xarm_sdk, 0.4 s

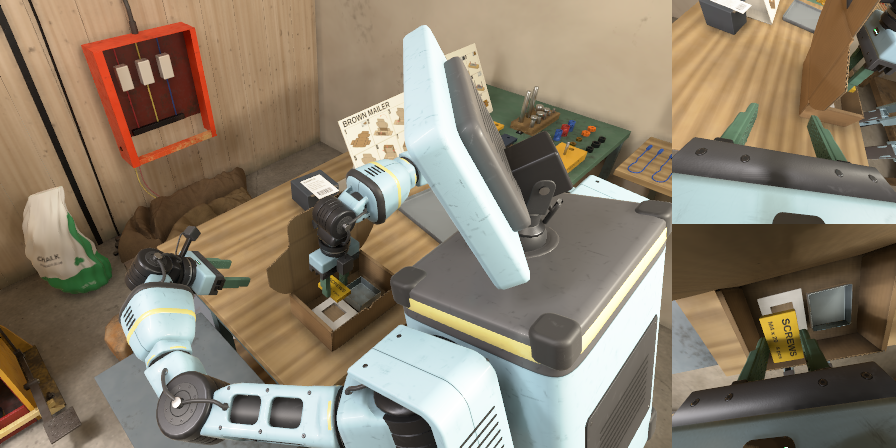R 437 24 964, 0 1 -100, -3 -100 -1, 43. L 593 192 1013, -4 -82 -57, -100 3 4, 70. Base. Camera -104 518 1760, 57 -52 -64, -69 -73 -1
right.set_servo_cartesian([437.4, 24.0, 963.9, -179.5, -0.1, -1.6])
right.set_gripper_position(331)
left.set_servo_cartesian([593.5, 192.3, 1013.1, 176.3, -55.2, -88.6])
left.set_gripper_position(540)
base.move(0.0, 0.0, 0.0)

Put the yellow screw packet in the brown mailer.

right.set_servo_cartesian([437.6, 23.4, 942.4, -179.5, -0.1, -1.7])
right.set_gripper_position(231)
left.set_servo_cartesian([593.5, 192.4, 1013.0, 176.3, -55.2, -88.5])
